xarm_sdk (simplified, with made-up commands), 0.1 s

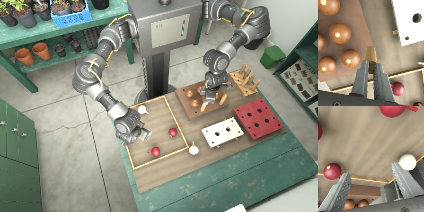R 534 -303 133, -32 39 -86, -78 -63 0, 68. L 528 49 198, 0 1 -100, 87 -49 -1, 10. Base. Camera 910 -359 1068, -45 17 -88, 36 93 0
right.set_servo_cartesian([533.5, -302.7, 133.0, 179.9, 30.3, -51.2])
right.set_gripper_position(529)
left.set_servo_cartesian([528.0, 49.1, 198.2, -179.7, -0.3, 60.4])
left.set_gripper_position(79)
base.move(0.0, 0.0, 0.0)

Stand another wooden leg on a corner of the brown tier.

right.set_servo_cartesian([533.6, -301.9, 133.0, 179.9, 30.2, -51.2])
left.set_servo_cartesian([515.2, 27.3, 182.6, -179.8, 0.0, 60.3])
left.set_gripper_position(2)
